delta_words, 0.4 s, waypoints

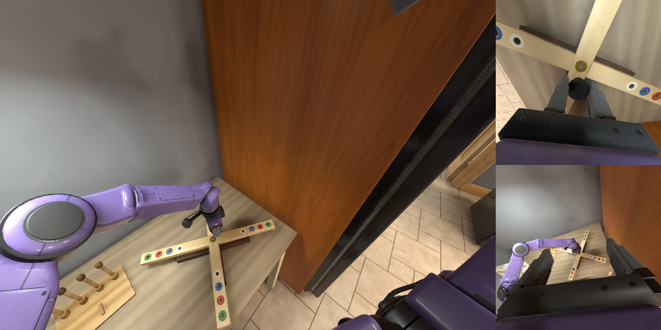R 171 -42 278, -61 61 50, 72 15 68, 94. L -134 626 356, 0 100 -1, -46 1 89, 34. Base. Camera 1565, 0 63 78, 100 0 0

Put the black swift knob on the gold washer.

R left 1 near 1 L right 5 down 4 away 3 cw 1 close 10 B500500500
